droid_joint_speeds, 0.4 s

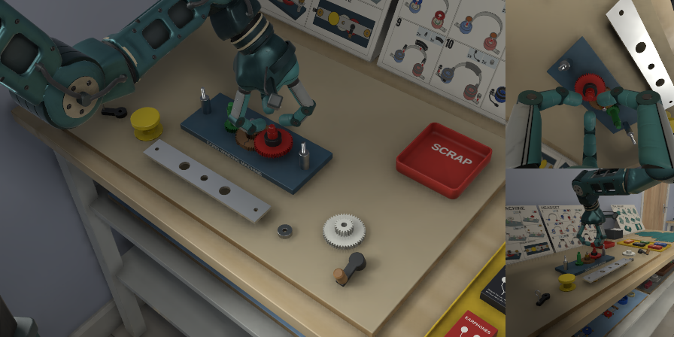R joints 33 19 75 -38 -81 -107, 405 -292 88, 0 -1 -100, 24 97 -1, 26, tips 0 -21 136, 18 10 136, -18 11 137. Torso joints 813. Base. Camera -441 -454 894, 67 16 -72, 13 -99 -9

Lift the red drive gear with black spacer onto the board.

[0.00, 0.02, -0.25, -0.03, 0.18, 0.15, 0.82, 0.000, 0.000, 0.000, 0.000, 0.000, 0.000, 0.000, 0.000, 0.000, 0.000, 0.000, 0.000, 0.000]
